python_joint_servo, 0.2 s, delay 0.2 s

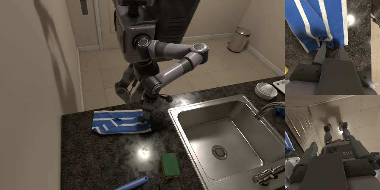R joints 150 -4 -107 57 151 -107 62, 341 23 1274, 0 0 -100, 0 -100 0, 94. L joints 69 141 -81 123 102 -77 -49, 113 556 944, 1 -1 -100, -53 -85 0, 36. Torso joints 349. Camera 346 1049 1677, -24 -63 -74, -96 28 7
right.servo_j([2.613, -0.072, -1.864, 0.998, 2.634, -1.869, 1.077])
right.gripper.move(0.094)
left.servo_j([1.203, 2.460, -1.408, 2.154, 1.781, -1.344, -0.864])
left.gripper.move(0.036)
torso.move(0.349)

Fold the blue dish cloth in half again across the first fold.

right.servo_j([2.613, -0.071, -1.864, 1.001, 2.633, -1.867, 1.077])
left.servo_j([1.200, 2.488, -1.273, 2.139, 1.862, -1.460, -0.878])
left.gripper.move(0.028)
